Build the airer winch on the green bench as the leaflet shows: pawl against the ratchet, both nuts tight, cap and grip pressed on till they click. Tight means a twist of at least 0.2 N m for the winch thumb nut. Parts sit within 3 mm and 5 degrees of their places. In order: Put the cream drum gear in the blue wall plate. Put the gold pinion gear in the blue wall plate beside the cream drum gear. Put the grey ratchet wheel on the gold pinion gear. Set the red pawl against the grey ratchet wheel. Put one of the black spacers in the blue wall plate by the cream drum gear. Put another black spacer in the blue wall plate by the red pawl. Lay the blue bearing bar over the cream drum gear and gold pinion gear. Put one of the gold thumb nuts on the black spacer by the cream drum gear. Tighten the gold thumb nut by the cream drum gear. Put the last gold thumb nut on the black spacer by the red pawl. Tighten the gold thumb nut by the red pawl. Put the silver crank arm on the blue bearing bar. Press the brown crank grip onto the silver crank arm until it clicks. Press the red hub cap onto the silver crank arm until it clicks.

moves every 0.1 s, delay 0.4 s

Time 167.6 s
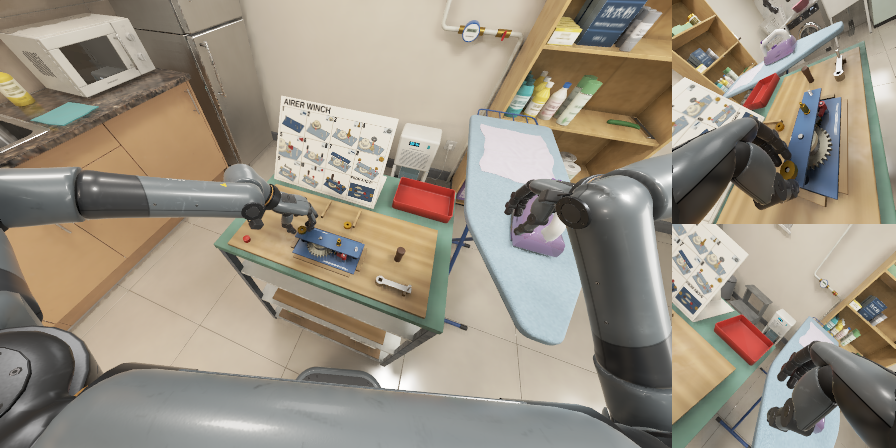C552 R598595329499600501525500597038t517519624i526574625m506574625r487540567e604605236 L471633351499600501409500458028t517475623i526431625m506430624r487460566e388546292

hold
hold
L500500500500500500500
hold
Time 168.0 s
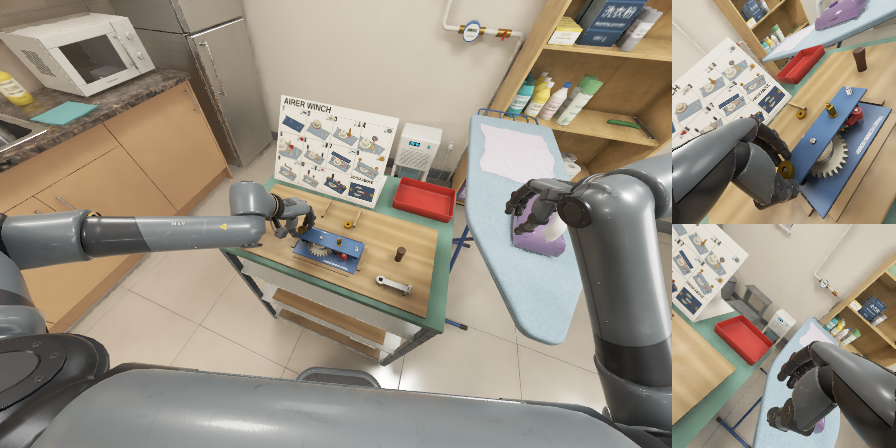C553 R599595329499600501525500597038t517519624i526574625m506574625r487540567e605605236 L472634351500600500436500423028t517475623i526431625m506430624r487460566e385560285

Lt500499500i500502500m500501500
L500500500500501501500t500495500i499505500m500504500
L500500500499501502500
L500500500499501501500i499506500m500504500
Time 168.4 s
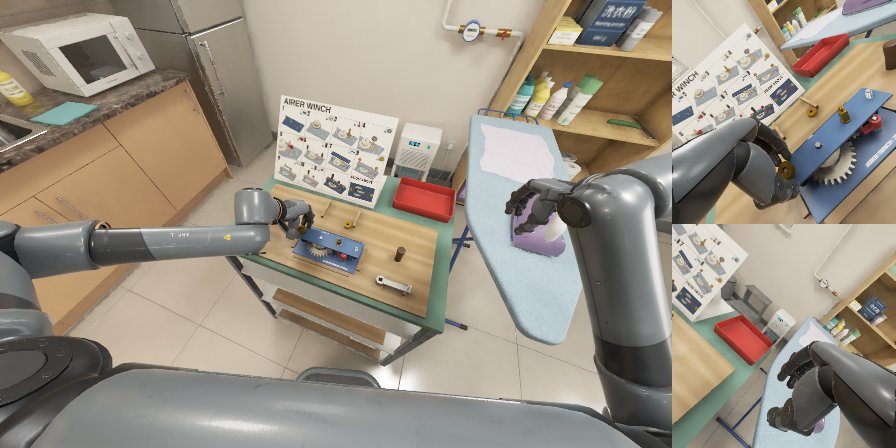C553 R599595329499600501525500597038t517519624i526574625m506574625r487540567e605605236 L472634351500600502452502413028t517475623i526431625m506430624r487460566e385563284

L500500500500502500500t500501500i500501500m500504500
L500500500500503500500t500498499i500502499m500501500
L500500499500504500500t500491498i500505498m500502499r500500499
L500500499500509500500t501488497i499506498m500503498r500500497
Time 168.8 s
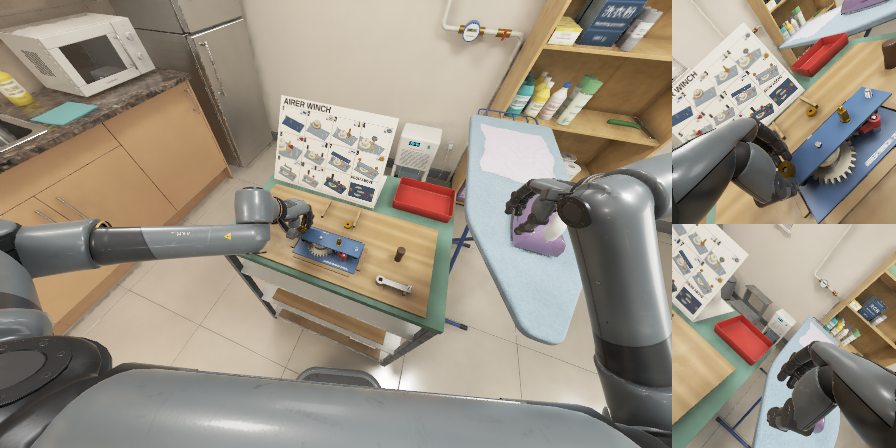C552 R599595329499600501525500597038t517519624i526574625m506574625r487540567e605605236 L472634351499600501451500413022t517472624i525434625m506433624r487460566e385562285

L500500500500516501500
L500500500500524501500i499507498m500504498r500500497
L499500500499530500500r500500497
L499500500499532500500t501489497m500505498e508468515
